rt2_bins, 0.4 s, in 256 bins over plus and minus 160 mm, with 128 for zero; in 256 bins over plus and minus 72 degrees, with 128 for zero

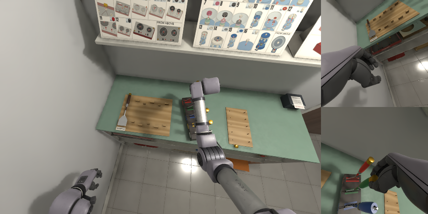R 631 -311 323, 0 1 -100, 88 -48 0, 16, tips 14 31 124, 22 61 125, 5 63 125, -12 41 57, -27 38 53. L 195 337 214, -21 0 -98, -98 4 21, 26, tips 15 -26 124, 22 -68 126, 5 -68 126, -11 -40 66, -27 -38 59. Base. Camera 221 -7 993, 44 -5 -90, -11 -99 0

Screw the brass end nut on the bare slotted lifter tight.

0 128 128 128 128 128 43 252 128 128 128 128 128 128 128 128 128 128 129 127 128 129 127 128 128 128 128 128 128 184 128 128 128 128 128 128 128 128 128 128 128 128 128 128 128 128 128 128
